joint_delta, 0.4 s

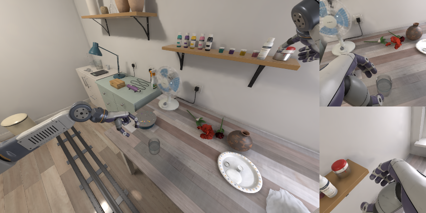R joints 99 51 -57 90 27 -115 120, 621 -459 581, 76 -15 -63, -19 -98 0, 52, tips 15 14 124, 21 80 125, 4 80 125, -13 80 122, -27 82 109. L joints 42 66 -41 119 96 -53 16, 465 168 250, -20 -49 -85, -84 52 -11, 44, tips 15 -17 124, 24 -77 125, 7 -76 125, -10 -40 66, -21 -39 59. Torso joints 687. Base. Head 4 38. Camera 136 7 661, 79 6 -62, 8 -100 0

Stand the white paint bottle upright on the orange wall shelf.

done
